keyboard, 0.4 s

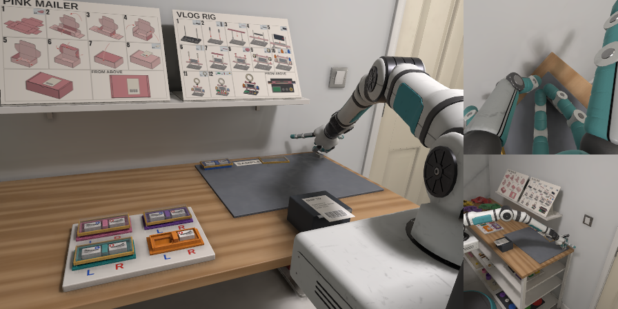R 387 399 1264, -7 61 79, 5 79 -61, 8, tips 0 -12 147, 111 -36 131, 7 10 147, -8 10 147, -109 -35 133. Base. Camera 453, 1 34 94, 100 -4 0

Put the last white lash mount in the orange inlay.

> d3 f13 w4 i1 x1
